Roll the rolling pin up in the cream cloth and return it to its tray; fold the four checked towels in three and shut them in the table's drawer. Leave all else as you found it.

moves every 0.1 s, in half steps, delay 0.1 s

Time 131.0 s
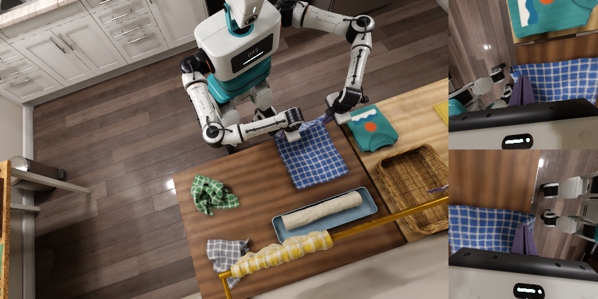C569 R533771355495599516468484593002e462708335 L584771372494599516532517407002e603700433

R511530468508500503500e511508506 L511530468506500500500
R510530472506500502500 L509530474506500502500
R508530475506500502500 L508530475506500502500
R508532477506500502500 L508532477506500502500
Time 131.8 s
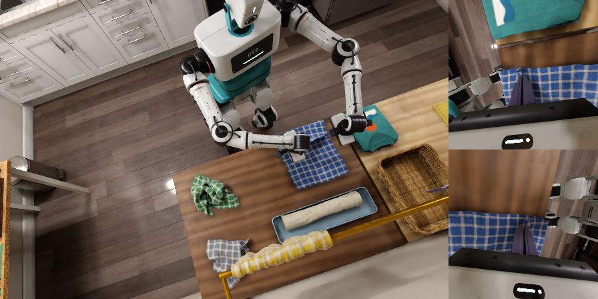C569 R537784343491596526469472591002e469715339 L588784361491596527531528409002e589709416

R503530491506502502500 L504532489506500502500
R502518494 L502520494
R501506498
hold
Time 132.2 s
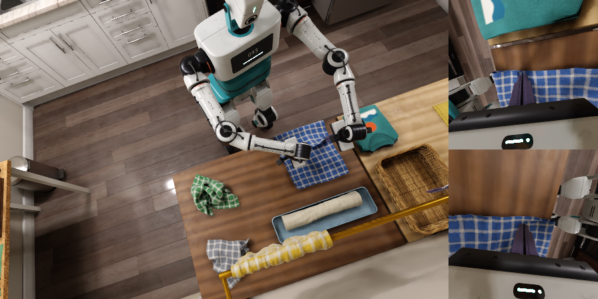C569 R538789341491595530470469590002e472717340 L588790359490595530530531410002e583712412

hold
hold
R500506500489500496500 L501504498489500496500
R501510498479500493500 L501510498479500493500e563484551
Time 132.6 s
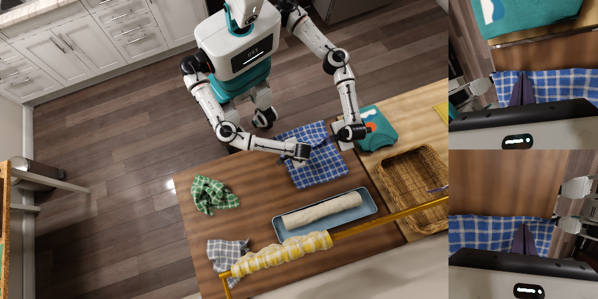C569 R538790342491595528470470591002e470717340 L588790359490595528531530410002e586711414

R500512500475500492500 L500512500474500491500
R501512498474500491500 L500512500473500493500
R501516498474500491500e479490488 L501514498475500493500
R500518500475500493500 L500518500477500494500
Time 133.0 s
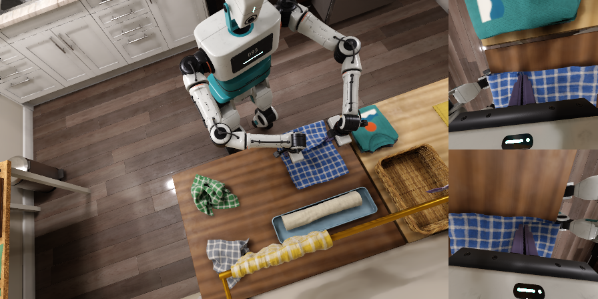C569 R538791341498600509469491594002e464715337 L589791358497600509532509406002e598708426

R496518505 L496518507486500497500
R494514513496500499500 L496510511
R495512515500500500504 L495510515500500500500
R494510517 L494510517
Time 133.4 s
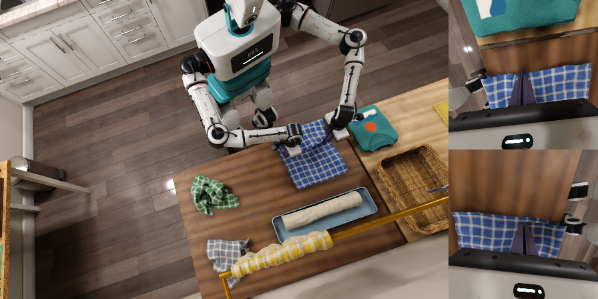C569 R537792342500600499468501595003e463715336 L588792359500600500532500405002e602708432

R494506517 L496510518
R495506515 L496510518
R497506509
hold
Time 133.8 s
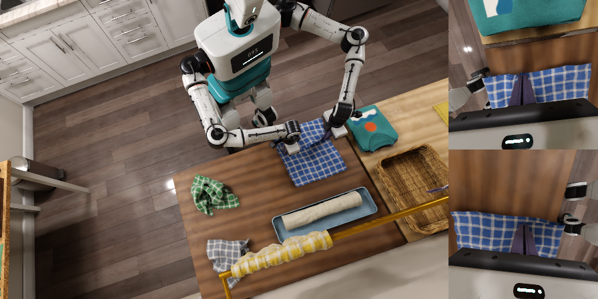C569 R536792345500600499468501595003e463715336 L587792362500600499532499405002e604708434

L501510504
hold
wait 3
R499504502502500501511 L501508503502500501511
R501498498 L502502501
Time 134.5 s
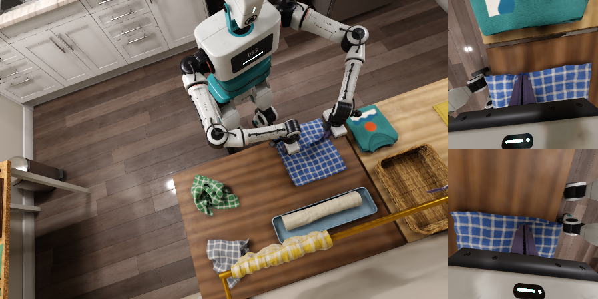C569 R536792346500600499468500595003e463715336 L587792362500600499532499405002e604708434

R502492494500500500520 L503496499502500501520
R503488492 L504492493
R503486491501500498506 L504486489500500500508
R501484485 L501482485
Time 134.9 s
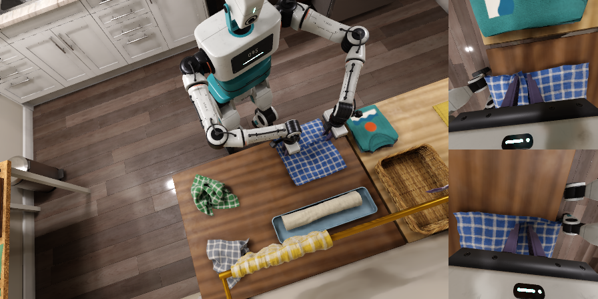C569 R537791345500600500468500595029e462714336 L587791362500600500532500405029e603707433

R500478481500500500507 L500478481500500500506
R500474477 L500476477
R497476472500500500506 L497476472500500500507
R496480467 L496480467
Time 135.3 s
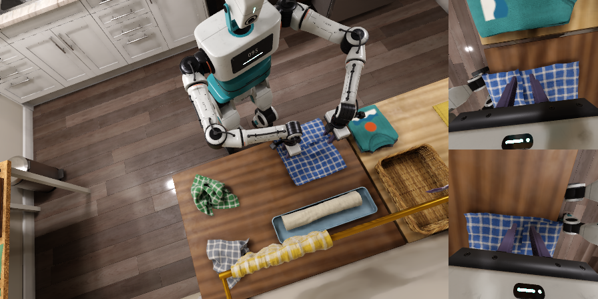C569 R537786340500600500468500595042e461711335 L587786357500600500532500405042e601706429

R495484465500500500507 L496484463500500500506
R495488460 L495488460
R495492458 L495492460
R496496473 L498496474
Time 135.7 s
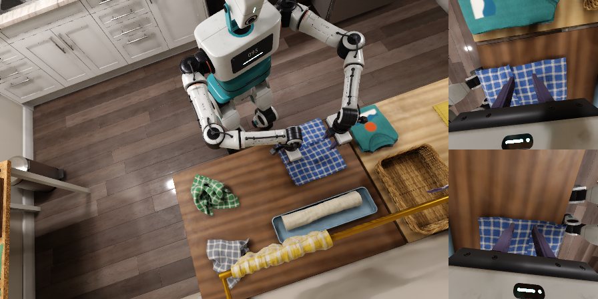C569 R536782332500600500468500595049e460710334 L586783349499600500532500405048e595705422

R499500491
hold
L500500500
B502500500
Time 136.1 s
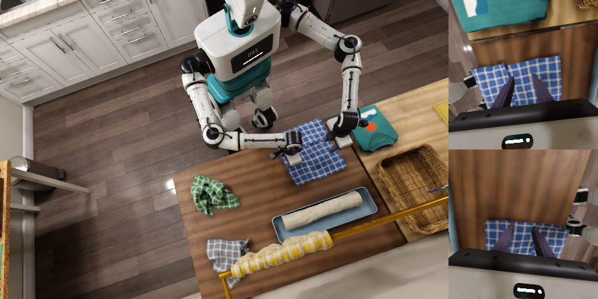C569 R535782330500600500468500595049e460710334 L586782347500600500532500405048e594705421

B510500500
B525500500
B539500500
B546500500
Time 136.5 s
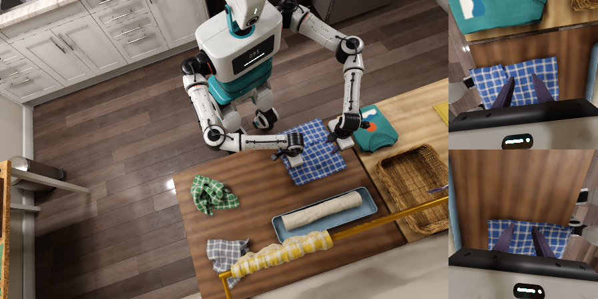C569 R539782324501600500468501595049e465710326 L590782341500600500532500405048e599705413

B543500500
B531500500
B514500500
R499496504500500500500
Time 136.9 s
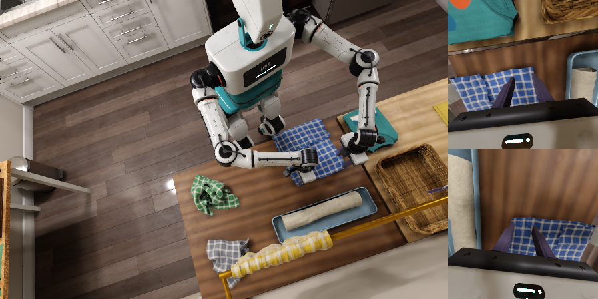C569 R548783310500600500468500595049e473710315 L599783327500600500532501405048e607705401

hold
hold
hold
hold
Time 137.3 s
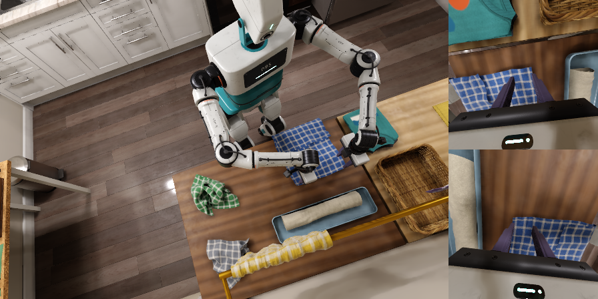C569 R548782311500600500468500595049e473710315 L599782328500600500532500405048e607705402

hold
R497516501 L498516499
R496534501 L497534501
R496542501 L497542501
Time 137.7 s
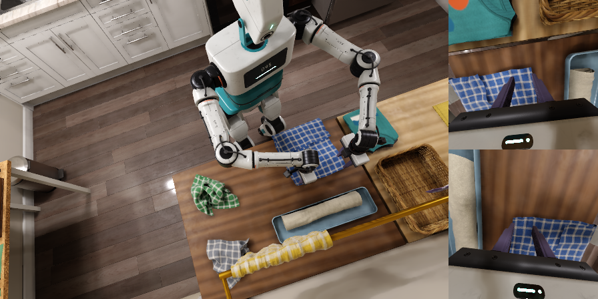C569 R548784311500600500468500595049e473712315 L598785328500600500532500405048e606707402

R496538499 L498538499
R497528501 L497528501
R498518499 L498516499
R500512500 L500510500
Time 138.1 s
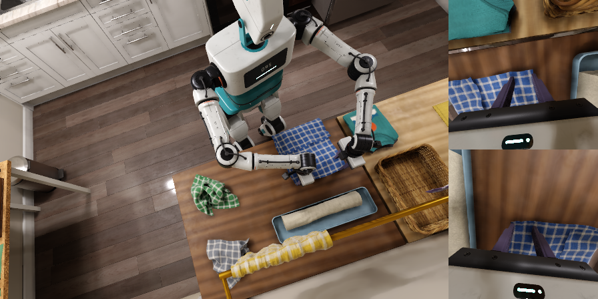C569 R547791311500600500468500595049e472715316 L598792328500600500532500405048e606710401

R500510500 L500510500
R500506500
hold
hold
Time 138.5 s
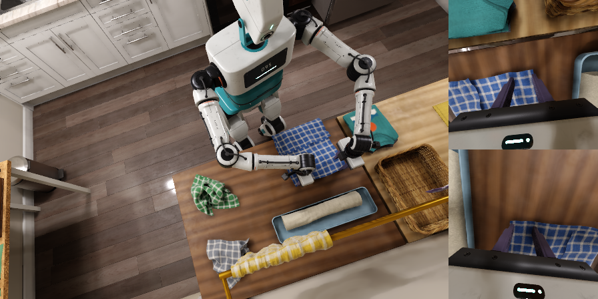C569 R547793311500600500468500595049e472715316 L598793328500600500532500405048e605711401

L500502500
R500502500500500500493 L500502500500500500493
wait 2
R500502500500500500504
hold
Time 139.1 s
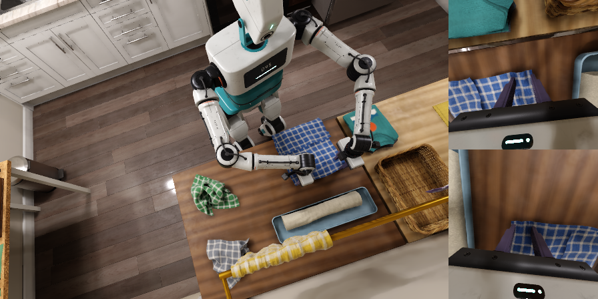C569 R547793311500600500468500595043e472715316 L598793328500600500532500405041e605711401

hold
R500502500500500500497
hold
hold
R500502500500500500496
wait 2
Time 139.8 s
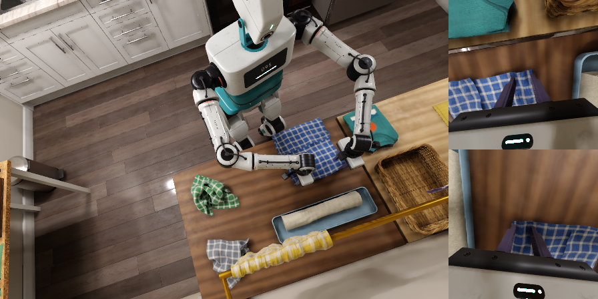C569 R547793311500600500468500595039e472715316 L598793328500600500532500405041e605711401

R500502500500500500494 L500502500500500500493
R499502502 L499502502
R499502504500500500493 L499502504
R499502504 L499502504500500500504
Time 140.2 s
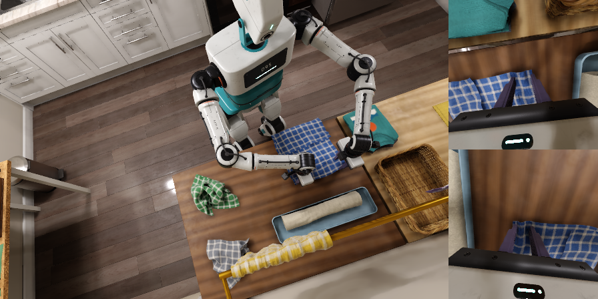C569 R547793311500600500468500595026e472715316 L598793328500600500532500405041e606711402

R499502504502500501493 L499502504
R498502506 L499502504500500500493
R498502506500500500493 L498502506
R498502506
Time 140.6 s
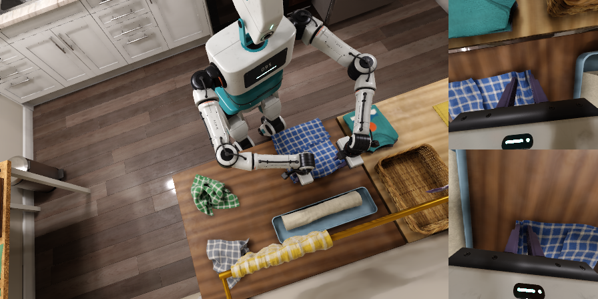C569 R547793312500600500468500595012e472716316 L597793329500600500532500405027e607711402

R499502504500500500496 L501502504500500500493
R498502506 L498502506
R498502506500500500497 L498502506500500500493
R498502506 L498502506
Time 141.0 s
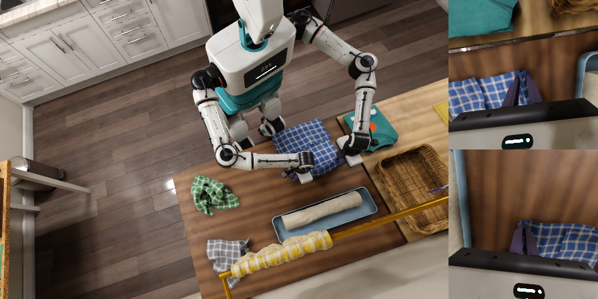C569 R546793313500600500468500595003e471716316 L597793330500600500532500405013e607711403

L501502504502500501495
hold
L500502500500500500497
hold
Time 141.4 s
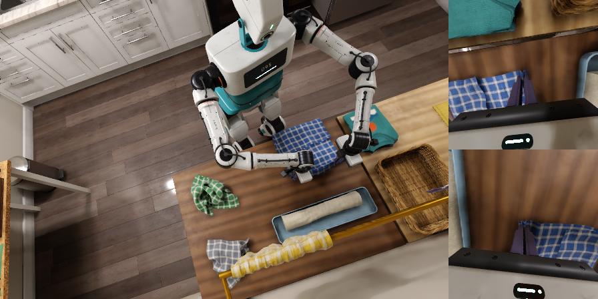C569 R546793313500600500468500595003e471716316 L597793331500600500532500405003e608711403

hold
R499484504496500499500 L499484504496500499500
R497468509492500497500 L497468509492500497497
R497458514491500497500 L495458513491500497500e526472528
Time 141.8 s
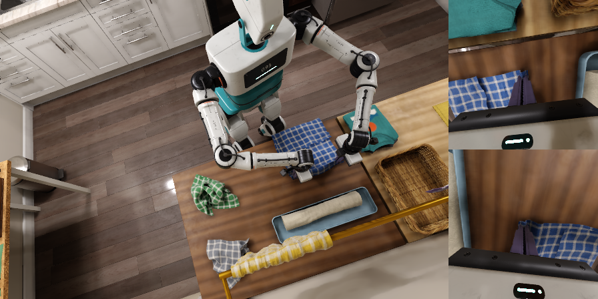C569 R546790314501600497468503595003e470714315 L597790332501600497532497405002e610709406

R494460517492500497500 L494460517492500497500e524472527
R494464519492500497500e491474495 L494464519492500499504e527478532
R492466523492500499500 L492466523492500499500e524478534
R492464529490500499500 L492464529491500497500e525476538
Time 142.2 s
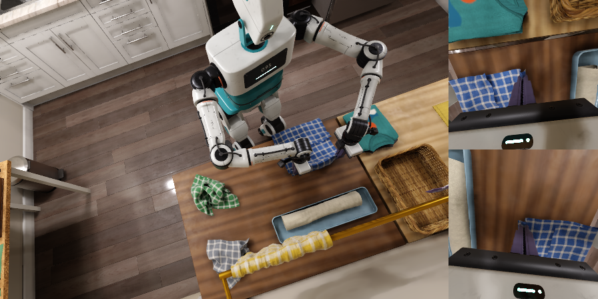C569 R544781319503599491468510594003e468709314 L595781336503599490532490406002e616703413

R489464532489500496500 L490464535489500496500e526484543
R487464538489500496500 L488462536489500496500
R485468544491500497500 L485468544491500497500
R486474546489500496500 L484474545491500497500
